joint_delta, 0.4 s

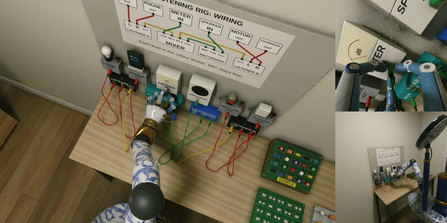R joints 15 27 35 122 20 -57 155, 677 98 237, 100 1 -7, -7 1 -100, 20, tips 0 -19 132, 15 9 132, -15 9 132. Torso joints 461. Base. Camera 199 -93 1282, 35 13 -93, 38 -92 1

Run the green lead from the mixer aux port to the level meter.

R505477506532505490510504t500499500i502501500m498501500
